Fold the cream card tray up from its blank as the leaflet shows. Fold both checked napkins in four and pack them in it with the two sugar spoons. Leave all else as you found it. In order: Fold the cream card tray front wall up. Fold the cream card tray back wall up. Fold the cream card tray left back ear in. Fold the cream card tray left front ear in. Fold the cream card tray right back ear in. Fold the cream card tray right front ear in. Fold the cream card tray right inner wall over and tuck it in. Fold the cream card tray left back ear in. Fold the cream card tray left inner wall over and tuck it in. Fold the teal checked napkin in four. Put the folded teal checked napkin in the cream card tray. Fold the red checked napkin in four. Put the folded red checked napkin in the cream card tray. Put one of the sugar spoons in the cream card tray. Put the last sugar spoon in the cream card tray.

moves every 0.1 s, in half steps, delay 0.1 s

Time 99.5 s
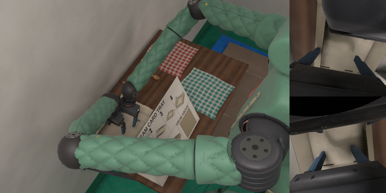C554 R485886482488597477412500547080e574760558 L469880472502600499585498448110e459749371

L482484510
L481484511
L481482511
L482478510
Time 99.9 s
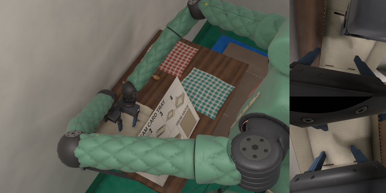C554 R485886482488597477412500547080e574760558 L465877474503600498585496448110e458748371

L486474507
L489474502
L502482492e499494503
L509486482
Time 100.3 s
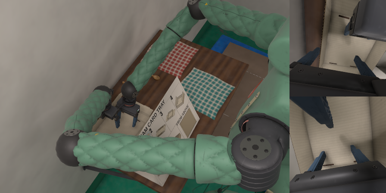C554 R485886482488597477412500547080e574760558 L463872475503600498585496448110e458746371

L512490475
L513492474
L510494483
L505496494
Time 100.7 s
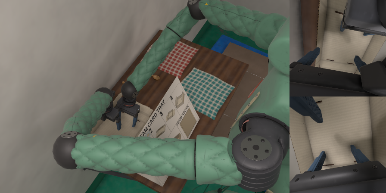C554 R485886482488597477412500548080e574760558 L466871471503600498585496448110e457744367

hold
hold
R500512500500502500476 L516500489501500502500
L532500480
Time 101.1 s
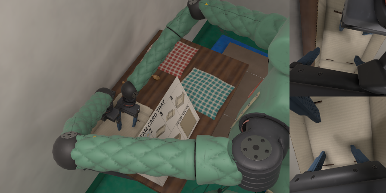C554 R485885482488597477412500548078e574760558 L467871470503600499585497448110e457744367

L540498477501500502500e500502500
L540498477501500502500
L538500478502500503500
L540500477
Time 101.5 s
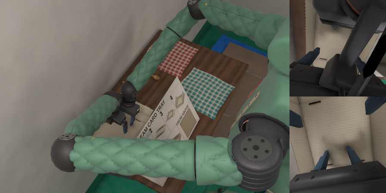C554 R485885483488597477412500548056e574760558 L475871466501600500585499448110e456743364

L540498477501500502500
L540500477501500502500
L535504481502500503500e501506502
L531506481
